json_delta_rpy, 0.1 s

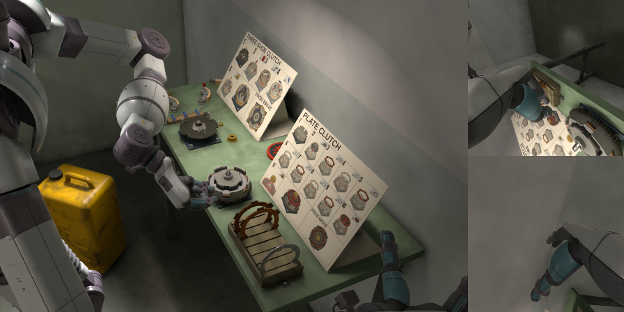R 700 -599 1232, 66 74 11, 74 -62 -24, 119, tips 21 -14 152, 30 130 154, 6 130 155. L 460 -39 946, 87 18 -46, -2 94 34, 0, tips 21 -43 153, 24 -72 155, 9 -54 92. Camera 264 -1004 1827, 21 77 -61, 96 -26 0

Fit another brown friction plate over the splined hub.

{"right": {"position": {"x": 0.1, "y": 0.1, "z": 0.0}}, "left": {"position": {"x": 1.6, "y": -10.8, "z": 2.4}, "rotation": {"roll": -3.9, "pitch": 0.7, "yaw": 1.2}}}
